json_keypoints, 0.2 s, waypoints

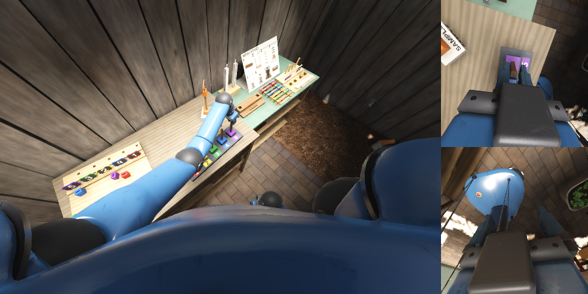R 150 -205 856, 1 0 -100, 0 -100 0, 94. L 631 -155 957, 21 -27 -94, -80 -60 0, 22. Base. Camera 95 -9 1648, 47 -7 -88, -14 -99 0
{"right": {"points": [149.4, -204.7, 975.6, 150.1, -147.6, 855.6, 149.9, -261.6, 855.5]}, "left": {"points": [606.4, -122.2, 1069.8, 614.3, -167.2, 956.9, 648.1, -142.1, 957.1]}, "base": [0.0, 0.0, 0.000]}

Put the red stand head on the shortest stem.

{"right": {"points": [149.0, -204.4, 976.3, 149.7, -147.3, 856.4, 149.6, -261.3, 856.3]}, "left": {"points": [607.0, -122.3, 1070.5, 614.3, -167.4, 957.5, 647.8, -141.9, 957.4]}, "base": [-0.2, -0.3, 0.000]}
